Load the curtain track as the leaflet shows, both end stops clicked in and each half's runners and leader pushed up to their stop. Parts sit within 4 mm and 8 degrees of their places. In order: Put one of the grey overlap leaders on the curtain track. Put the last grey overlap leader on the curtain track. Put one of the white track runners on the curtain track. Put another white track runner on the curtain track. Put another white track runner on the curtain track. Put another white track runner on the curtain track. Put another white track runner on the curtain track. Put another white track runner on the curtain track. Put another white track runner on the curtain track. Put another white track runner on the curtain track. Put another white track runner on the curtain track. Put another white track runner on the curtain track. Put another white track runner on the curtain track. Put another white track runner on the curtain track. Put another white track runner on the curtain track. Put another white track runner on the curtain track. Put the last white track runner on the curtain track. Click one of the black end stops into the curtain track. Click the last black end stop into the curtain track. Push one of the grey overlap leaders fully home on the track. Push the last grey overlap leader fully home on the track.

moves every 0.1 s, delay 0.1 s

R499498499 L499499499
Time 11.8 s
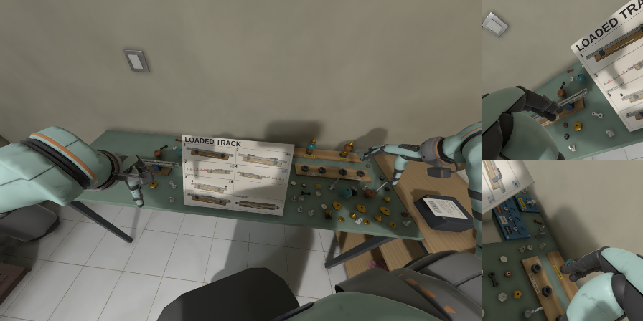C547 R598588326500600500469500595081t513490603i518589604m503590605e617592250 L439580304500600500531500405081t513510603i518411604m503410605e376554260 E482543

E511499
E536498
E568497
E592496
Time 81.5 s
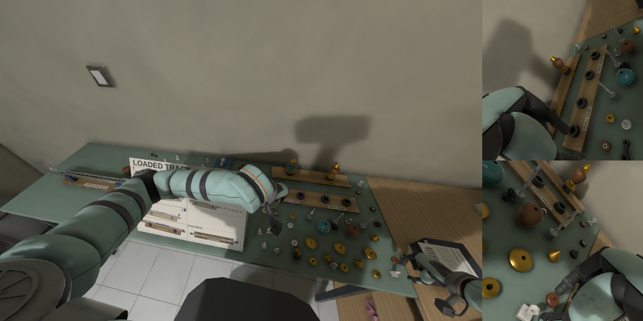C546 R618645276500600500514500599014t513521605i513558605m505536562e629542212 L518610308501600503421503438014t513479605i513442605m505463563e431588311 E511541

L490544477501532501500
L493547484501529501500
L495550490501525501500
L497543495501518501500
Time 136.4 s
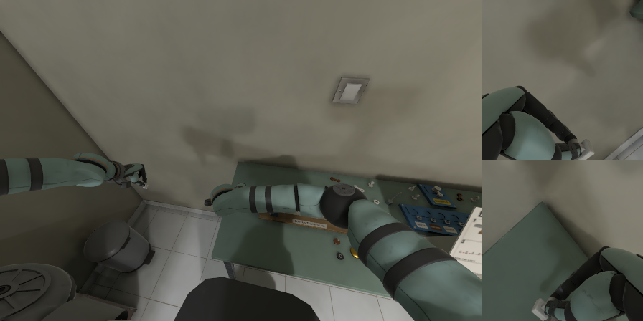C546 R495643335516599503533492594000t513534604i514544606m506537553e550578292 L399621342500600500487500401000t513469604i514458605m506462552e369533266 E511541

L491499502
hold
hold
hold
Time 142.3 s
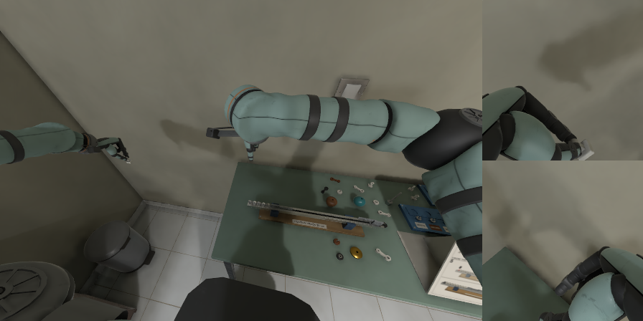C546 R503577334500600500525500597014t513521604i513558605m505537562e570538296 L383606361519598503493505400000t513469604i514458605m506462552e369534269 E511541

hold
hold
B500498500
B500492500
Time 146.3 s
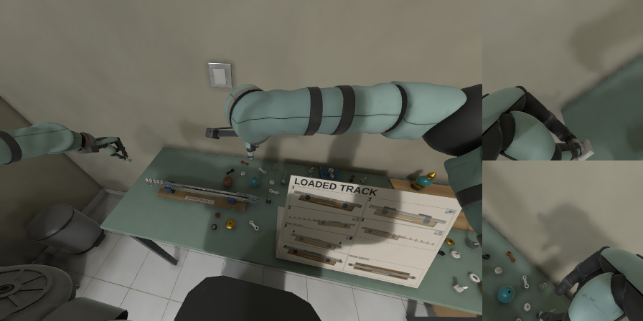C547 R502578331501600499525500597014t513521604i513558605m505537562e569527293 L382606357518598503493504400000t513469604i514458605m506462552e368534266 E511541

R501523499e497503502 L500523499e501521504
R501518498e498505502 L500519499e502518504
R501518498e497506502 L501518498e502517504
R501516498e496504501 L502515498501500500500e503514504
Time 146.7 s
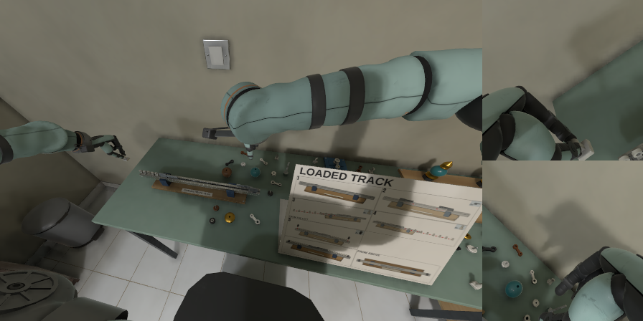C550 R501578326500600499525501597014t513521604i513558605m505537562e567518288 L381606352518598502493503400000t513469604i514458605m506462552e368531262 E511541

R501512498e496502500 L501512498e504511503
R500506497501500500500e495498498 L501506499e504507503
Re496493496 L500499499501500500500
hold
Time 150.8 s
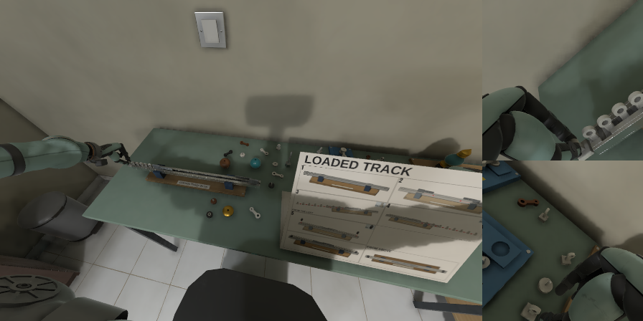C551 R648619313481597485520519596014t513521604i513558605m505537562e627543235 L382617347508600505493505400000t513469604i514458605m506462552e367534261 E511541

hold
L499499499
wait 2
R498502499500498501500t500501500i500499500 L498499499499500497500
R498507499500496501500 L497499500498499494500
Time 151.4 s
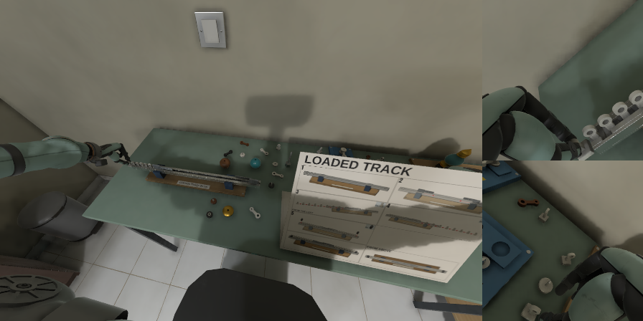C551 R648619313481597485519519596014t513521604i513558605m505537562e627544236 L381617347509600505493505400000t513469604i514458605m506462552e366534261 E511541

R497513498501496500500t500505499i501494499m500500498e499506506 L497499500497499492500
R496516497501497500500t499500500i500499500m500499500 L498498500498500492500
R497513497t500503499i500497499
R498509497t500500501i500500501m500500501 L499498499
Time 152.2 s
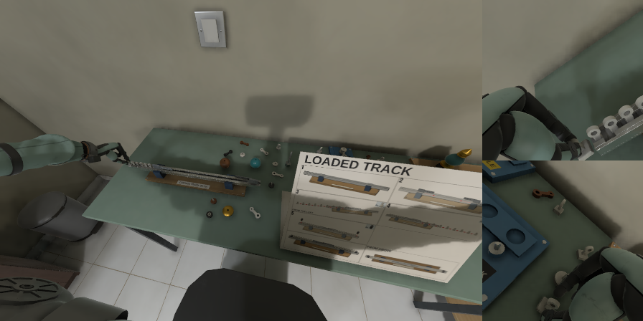C551 R646627312481597484514518597006t513526604i513552605m505536561e627547237 L381617347519598501494503400000t513469604i514458605m506462552e366536262 E511541

Rt500499501i500500501
Rt500505500i500496500
Rt500506500i501495500 L501498499499500500500
Rt500506500i501494500 L503498498
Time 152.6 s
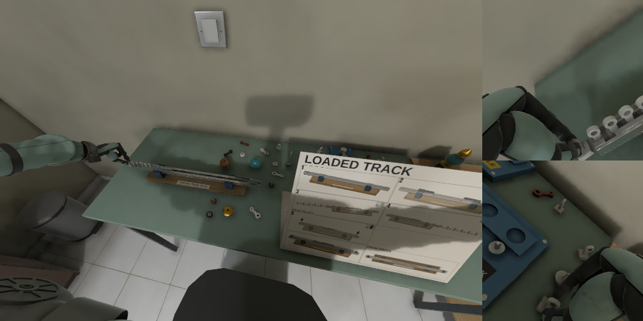C551 R646628312481597484514518597003t513528605i513551605m505536563e627547237 L381617347519598501494502400000t513469604i514458605m506462552e366536262 E511541

Rt500505500i501495500 L504499498
Rt500505500i500495500 L505498498
Rt500505500i501495500 L505498497
Rt500503499i500497499
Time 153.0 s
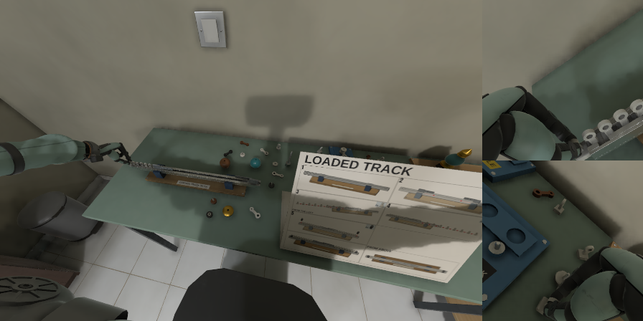C551 R646628312481597484514518597000t513532605i514547606m505536563e627547237 L383617347519598500494502400000t513469604i514458605m506462552e366536262 E511541

Rt500506497i501493497m500500498 L501499499
Rt501508496i501492496m500500497
Rt501510496i501495497
Rt502509497i501497498m500500497
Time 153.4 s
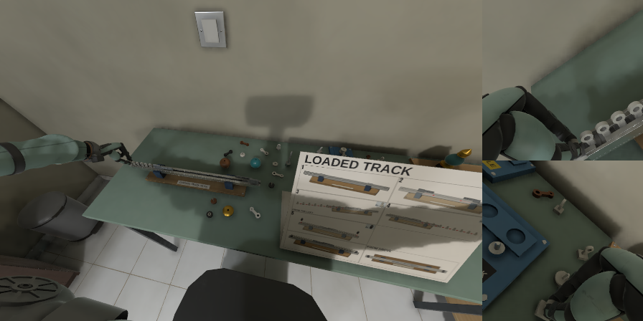C551 R646627312481597485514518597000t512531605i514542605m505536560e627547237 L383617347519598500494502400000t513469604i514458605m506462552e366535262 E511541

Ri501498498m500500497
Ri500498498 L498499499
Ri500498498m500500497 L496499499
L496499500500501498500
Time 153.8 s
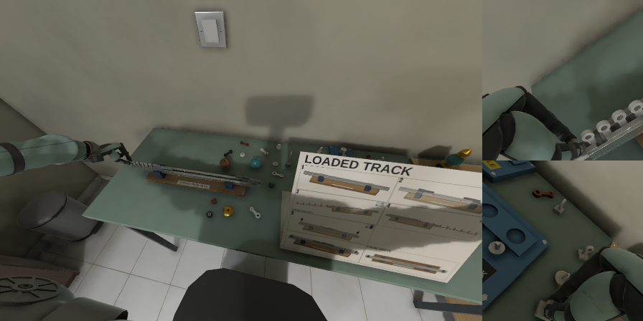C551 R646627312481597484514518597000t512531605i514542605m505536557e627547237 L383617347519598500494502400000t513468604i514458605m506462552e366535262 E511541

L496499500499501496500
Ri500498498m500500498 L496499500498502494500
L495499500498503490500
L495499500498504489500
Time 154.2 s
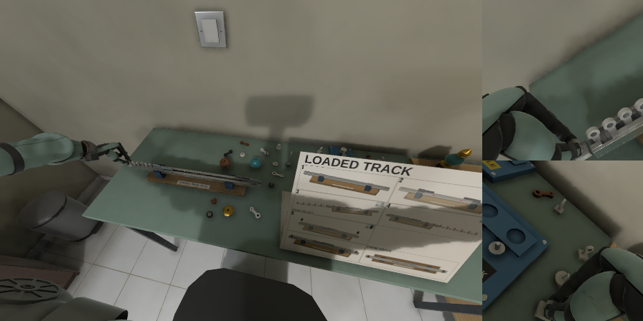C551 R646627312481597484514518597000t512531605i514542605m505537554e627547237 L381617347529596497491500400000t513469604i514458605m506462552e366540262 E511541

Rt503510497m500501499 L496498500499503492500
L498498499500501495500
hold
hold
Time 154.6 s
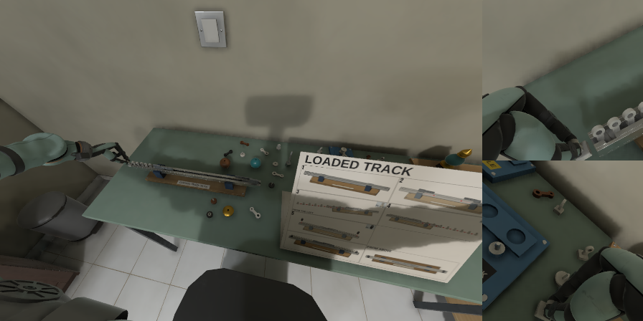C551 R646627312481597484514518597000t512531605i514542605m505537553e627547237 L380617347537593495488500401000t513469604i514458605m506462552e365544262 E511541

hold
hold
L501498499499496502500
Ri500499498m500500499 L502498498498492504500
L503498498499494504500
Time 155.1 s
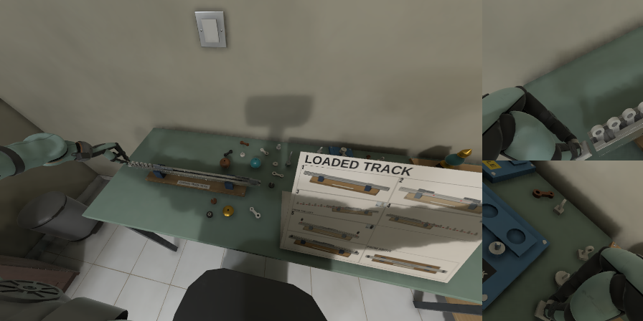C551 R646627312481597484514518597000t512531605i514542605m505537553e627547237 L380617347536593496491499400000t513469604i514458605m506462552e365543262 E511541

hold
Ri501495498 L502498498
L503498498
L504499498
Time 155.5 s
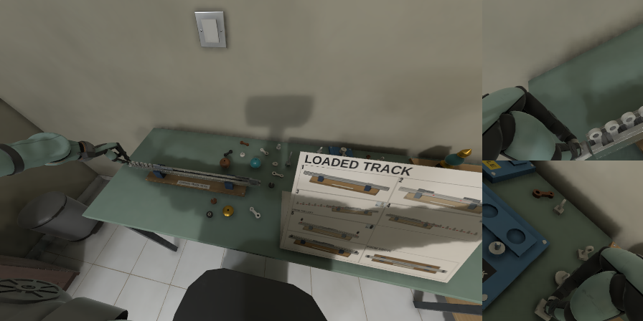C551 R646627312481597484514518597000t513534604i514545605m505537553e627547237 L381617347533594497496498400000t513469604i514458605m506462552e366540262 E511541

L505498498
L504498498
hold
hold
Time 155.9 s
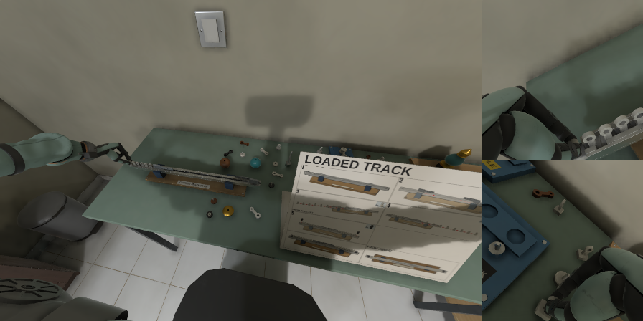C551 R646627312481597484514518597000t514534604i514545605m505537552e627547237 L383617347533594497496498400000t513469604i514458605m506462552e366539262 E511541

hold
L498499499
L496499500500500499500
L496499500500500498500
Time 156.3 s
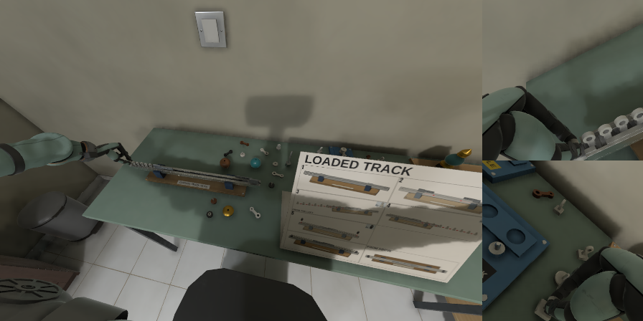C551 R646627312481597484514518597000t514534604i514545605m505537552e627547237 L383617347533594496496498400000t513469604i514458605m506462552e366540262 E511541

L496498499500501497500e498511499
L496498499499501494500e497517498
L495499500499501492500e497523497
L496499500499500493500
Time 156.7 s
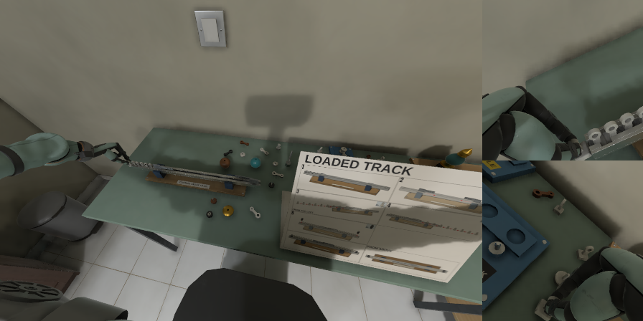C551 R646627313481597484514518597000t514534604i514545605m505537552e627547237 L381617348540592495494497400000t513468604i514458605m506462552e365546261 E511541

L498500499500500495500
L500499499500500497500
L500498499
hold
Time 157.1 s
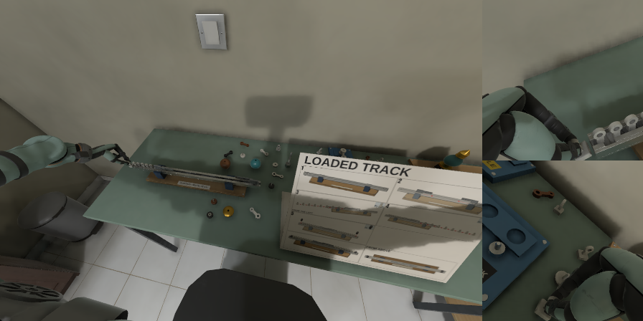C551 R646628313481597484514518597000t514534604i514545605m505537552e627547238 L380618348546589494494497400000t513468604i514458605m506462552e365549261 E511541

hold
L502498498502500507500e499495498
L504498499503499512500
L503498499502499509500
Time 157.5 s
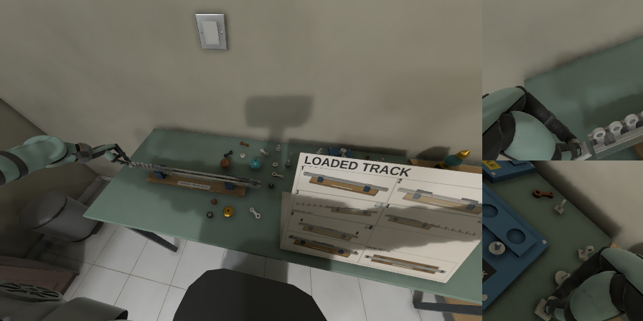C551 R646628313481597484514518597000t514534604i514545605m505537552e627548238 L381618348540592496495498400000t513468604i514458605m506462552e365547260 E511541

hold
L501498499
Rt500506498i501493498
L502498498
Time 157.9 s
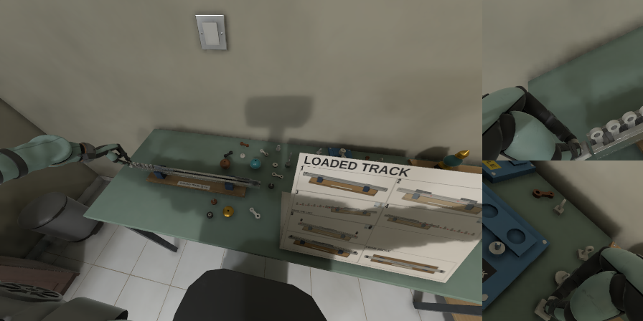C551 R646628313481597484514518597000t514534604i514545605m505537552e627548238 L381618348535594497495499400000t513468604i514458605m506462552e365545261 E511541

L503498498
L505498498
L506499498
L504499498
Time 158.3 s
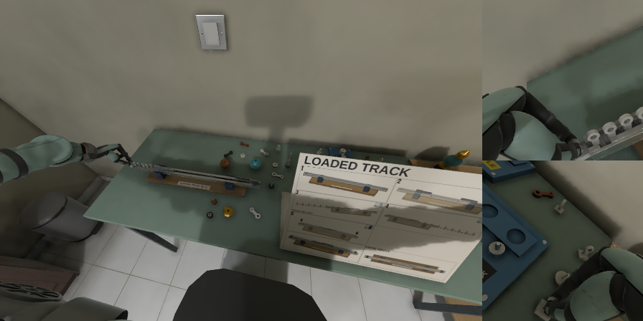C551 R646628313481597484514518597000t513534604i514544605m505537552e627548238 L382618348535594497495499400000t513468604i514458605m506462552e365545260 E511541

hold
hold
hold
L502499498
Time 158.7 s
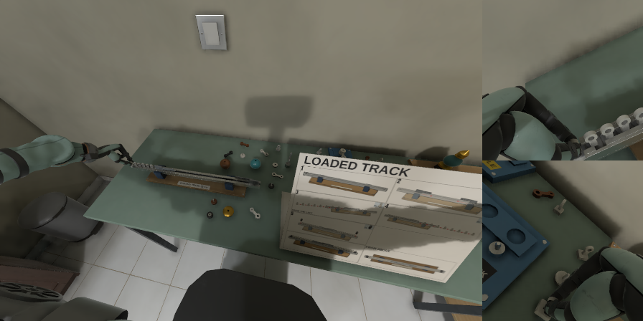C551 R646628313481597485514518597000t513533604i514544605m505537552e627548238 L383618348535594497495499400000t513469604i514458605m506462552e365544261 E511541

L503499498500500499500
L506499498
L508499497
L507499497
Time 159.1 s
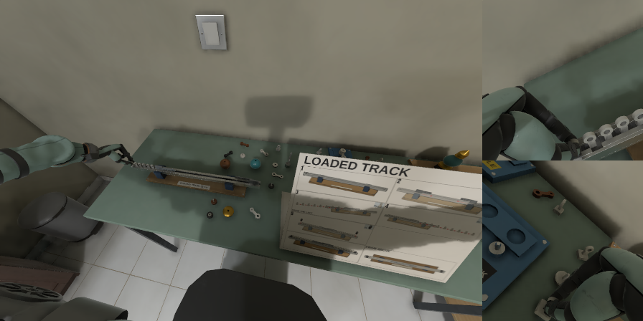C551 R646628313481597484514518597000t513533604i514544605m505537552e627548238 L385618347536593497495499400000t513469604i514458605m506462552e365543261 E511541

L504499498
L502499499
hold
hold
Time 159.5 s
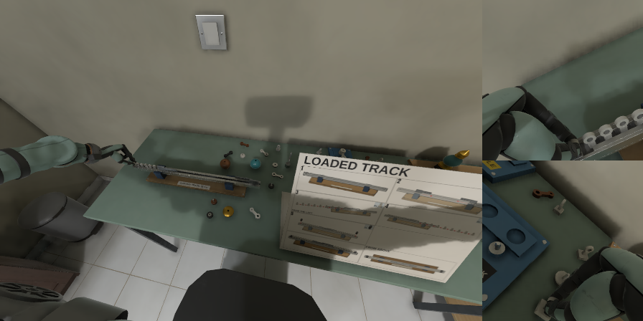C551 R646628313481597485514518597000t513533604i514544605m505537552e627548238 L387618347536593497495499400000t513469604i514458605m506462552e365543261 E511541

hold
R500494499 Lt501495499i500503499
R500489499 L500497499t500499500i500501500
R500481499 L500491499t500501500i500499500
R501473499501498501500 L501485499t500501499i500498500
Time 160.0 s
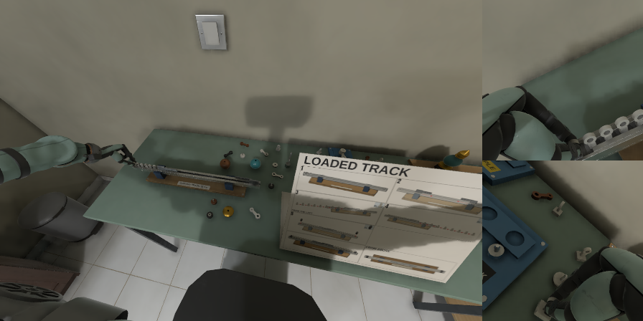C551 R646626313481597484514518597000t513533604i514544605m505537552e627545236 L387617347536593497495498400000t512470604i514458605m506462552e365542260 E511541

R506467499502490502500 L507481499t501501499i500498500
R512463499504483502500 L516482500500501501500t500502500i499495501
R514458498506480500500e500503498 L530488504501501503500t500508501i498486501m500501504
R512453497508482497500e501499493 L545495507501501503500t500510501i498483501m500500505
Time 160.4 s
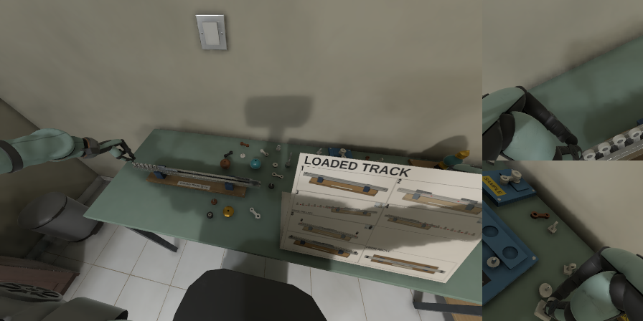C551 R649613313482597485500515599000t513534604i514544605m505537552e627543235 L390611347535594497495498400000t512471604i514459605m506462552e366537261 E511541

R508448495509486494500 L557498509502502503500t500507500m500500506
R504442494509489492500 L563498510503502504500t501502500i500493499m500502504
R498440491507492491500 L566497511503501504500m500501504
R494440490506495493500 L566498511503501504500t500499500
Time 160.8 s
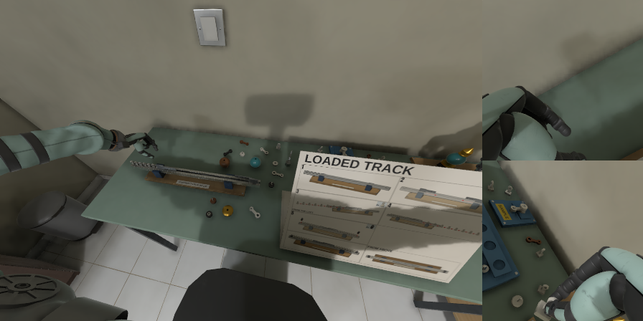C552 R653589311492600495478504598000t513534604i514544605m505537552e627537228 L413609350529596498492500400014t512480604i513443606m506463559e366542266 E511541

R489442490504496496500 L566498511503501504500
R485446491501496499500 L567498512503501504500m500500502
R479450492 L567498512502501504500
R472455492 L566499511502501505500
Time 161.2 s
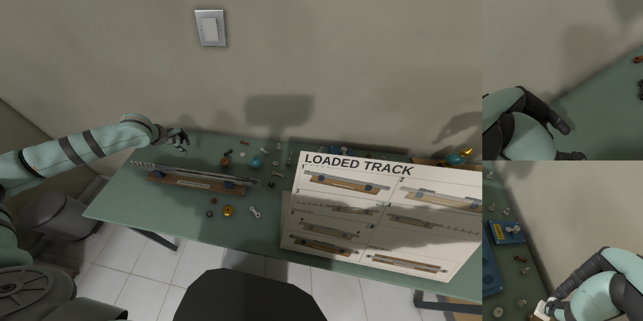C551 R648562307500600500471500596000t513534604i514544605m505537552e626527219 L447609357522597502490504401013t512479604i513442605m506464562e380564287 E511541

R465463491500501501500 L565499510503502505500
R459472492500503501500 L566498510503502504500
R455480495500504501500 L566498510502501504500
R454488497500505501500 L566499510502502504500
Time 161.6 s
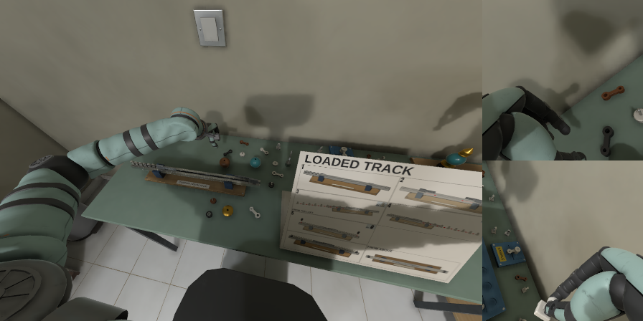C552 R634548304500600500473500596000t513534604i514544605m505537552e625524214 L472608361516599504488506401013t512479604i513442605m506464562e396571300 E511541

R457493498500505501500 L565500511502502504500
R463496499500504501500 L565500511502501505500
R478498499 L565500510503501505500
R492498499 L564501510503502504500e571491504
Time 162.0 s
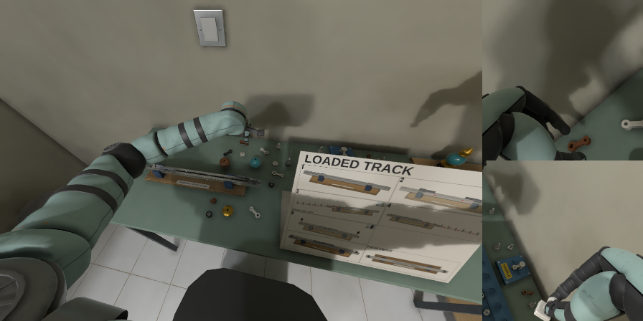C552 R616545303501600500480500598000t513534604i514544605m505537552e624522210 L502608367509599506485508401013t512479604i513442605m506464563e425573310 E511541

L558509509502502503500e567490497
L548517508502501503500e561494492
L533522506
L518520504501501500500
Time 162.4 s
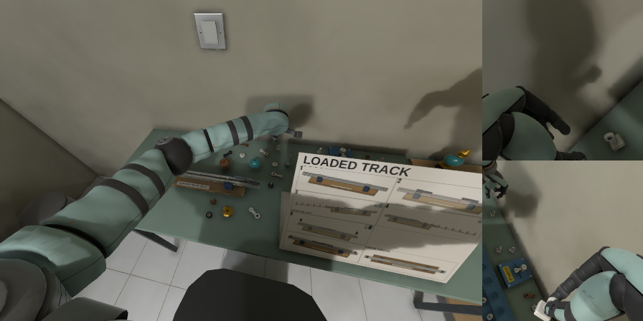C551 R614546303500600500480500598000t513534604i514544605m505537552e623522211 L530614372502600509482510402013t512479604i513442605m506464563e459570310 E511541

L506512502
hold
hold
hold
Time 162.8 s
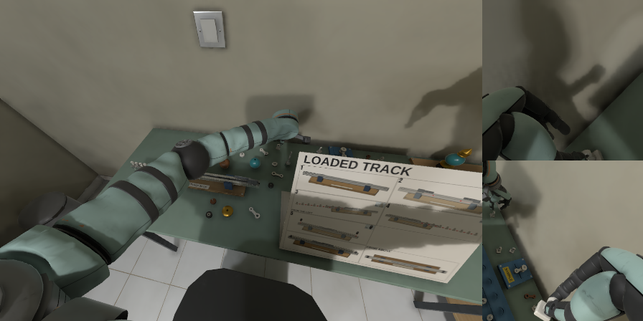C551 R614545303500600500480500598000t513534604i514544605m505537552e624522210 L533618372502599510481510402013t512479604i513442605m506464563e462571308 E511541

R499499499
hold
L497499499
L497499499
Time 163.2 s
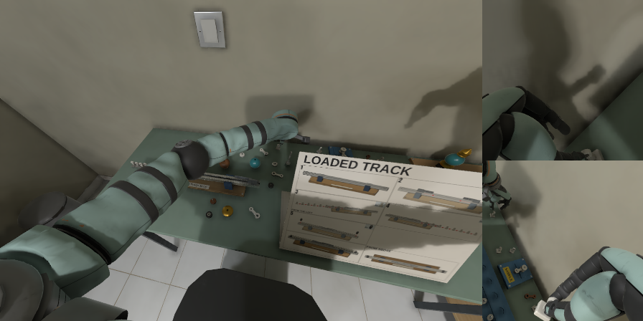C551 R614546303500600500480500598000t513534604i514544605m505537552e624522211 L533619373502599510481510402013t512479604i513442605m506464563e462571308 E511541

hold
hold
L498502500500502501500t500497500i499502500
L496507501500505501500i500501500
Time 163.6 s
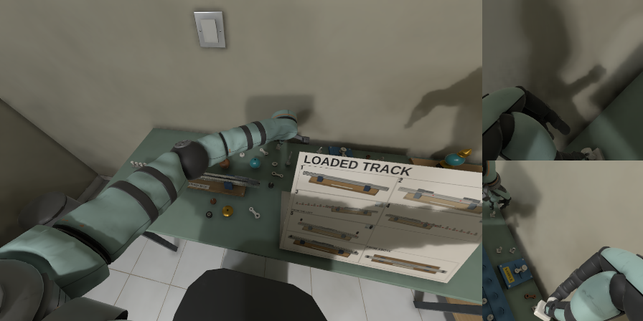C551 R614546303500600500480500598000t513534604i514544605m505537552e624522211 L533619373502599510481510402013t512479604i513442605m506464563e462571308 E511541

L495513501500506500500t501493499i501505499m500500498
L496517501500505500500t501500500i500501500m499500500
L497514501501503500500t500497499i500503499m500500499
L498508500t499502501i499499501m500500501
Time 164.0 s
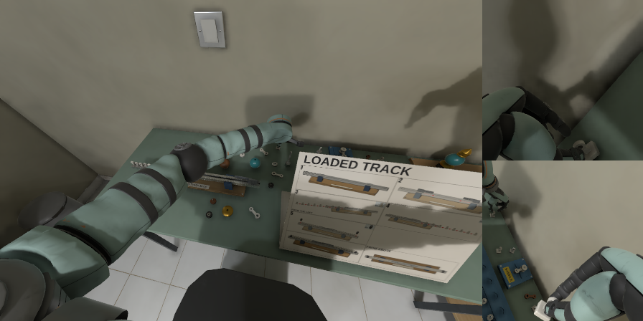C551 R614546303500600500480500598000t513534604i514544605m505537552e624522210 L532626374502599510473510404008t513475604i513445605m505464562e461574307 E511541

L499503499t500498500i500501500
L499500499500500500500t501494499i501505499m500500498
Lt500501500i500501500m500499500
hold
